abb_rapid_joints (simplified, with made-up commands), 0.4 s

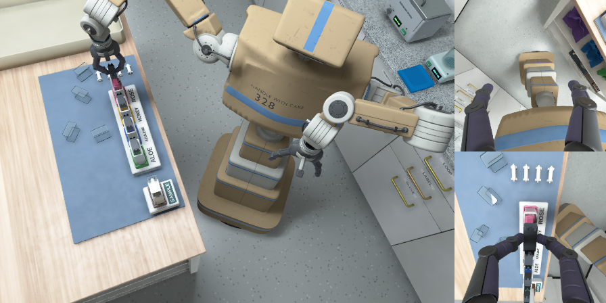R joints 30 136 -53 113 -60 30 -40, 117 -611 225, 0 0 -100, -64 77 0, 16, tips 0 -17 145, 0 16 146. L joints 138 10 -97 114 -69 43 -70, 270 84 310, 0 0 -100, 0 -100 0, 126, tips 0 75 146, 0 -74 147. Torso joints 542. Base. Camera 725 -77 1269, -40 -4 -91, -32 94 10
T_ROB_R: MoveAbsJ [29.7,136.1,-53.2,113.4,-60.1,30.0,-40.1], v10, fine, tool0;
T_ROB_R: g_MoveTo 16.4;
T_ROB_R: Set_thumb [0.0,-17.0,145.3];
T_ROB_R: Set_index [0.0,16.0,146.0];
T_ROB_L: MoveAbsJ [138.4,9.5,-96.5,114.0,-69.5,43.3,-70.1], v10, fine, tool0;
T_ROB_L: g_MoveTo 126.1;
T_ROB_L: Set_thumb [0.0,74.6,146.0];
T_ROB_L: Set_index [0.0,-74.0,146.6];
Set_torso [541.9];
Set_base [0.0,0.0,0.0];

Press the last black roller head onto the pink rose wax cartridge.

T_ROB_R: MoveAbsJ [30.4,133.3,-56.0,113.7,-58.4,26.4,-39.4], v60, fine, tool0;
T_ROB_R: g_MoveTo 1.5;
T_ROB_R: Set_thumb [0.0,4.5,135.7];
T_ROB_R: Set_index [0.0,-15.0,129.5];
Set_base [-0.2,-0.1,0.0];
